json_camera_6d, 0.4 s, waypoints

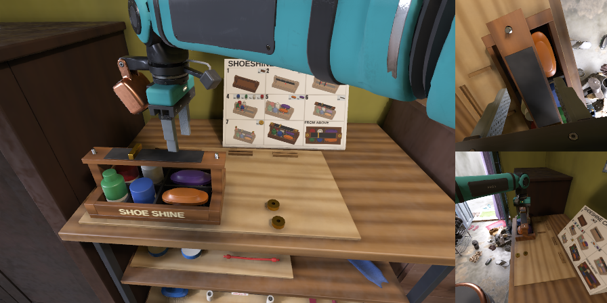R -102 -30 493, 1 83 56, -22 54 -81, 59. Camera 1245, -1 -83 -55
{"arm": {"position": [-0.102, -0.030, 0.493], "rotation": [0.976, 0.113, -0.186, -0.218, 0.543, -0.811], "gripper": 0.059}}

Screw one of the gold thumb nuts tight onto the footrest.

{"arm": {"position": [0.060, -0.001, 0.489], "rotation": [0.852, 0.280, -0.441, -0.523, 0.483, -0.702], "gripper": 0.049}}
